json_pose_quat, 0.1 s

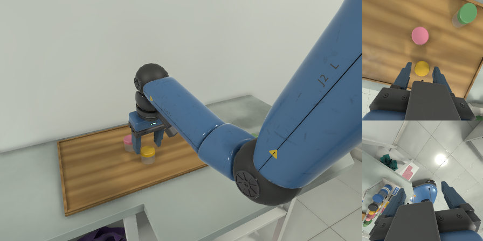R 637 -213 205, 0 0 -100, -17 -99 0, 94. L 445 534 65, 20 15 -97, 61 -79 0, 56. Base. Camera -103 397 475, 86 6 -51, 8 -100 1
{"right": {"position": [0.637, -0.213, 0.205], "rotation": [0.000, -0.996, 0.085, -0.001], "gripper": 0.094}, "left": {"position": [0.445, 0.534, 0.065], "rotation": [0.040, -0.939, -0.319, -0.119], "gripper": 0.056}, "base": [0.000, 0.000, 0.000]}

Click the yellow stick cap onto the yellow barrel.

{"left": {"position": [0.445, 0.534, 0.046], "rotation": [0.040, -0.939, -0.319, -0.120]}}
